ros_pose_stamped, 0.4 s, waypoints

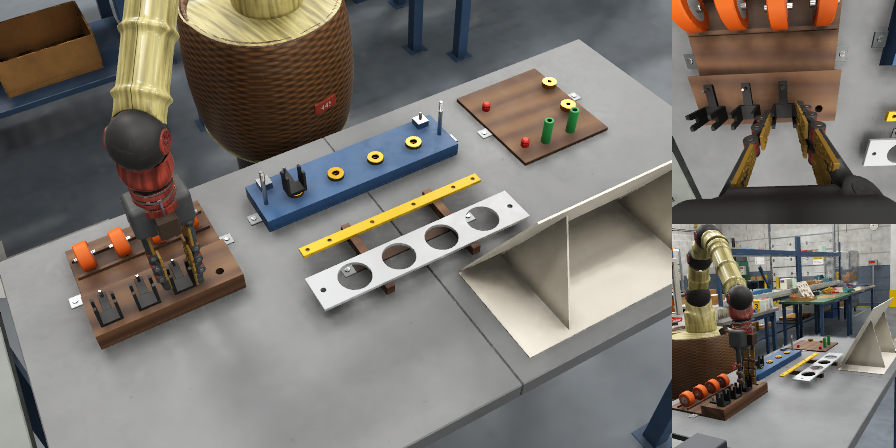R 477 -547 74, -1 0 -100, 24 97 0, 36. Camera 1237 -832 992, -53 43 -73, 67 74 -5
pose: {position: {x: 0.4772, y: -0.5468, z: 0.0738}, orientation: {x: -0.123, y: -0.992, z: 0.001, w: 0.003}}
gripper: {position: 0.0363}

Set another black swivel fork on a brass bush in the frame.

pose: {position: {x: 0.4766, y: -0.5304, z: 0.1314}, orientation: {x: -0.123, y: -0.992, z: 0.001, w: 0.002}}
gripper: {position: 0.0264}
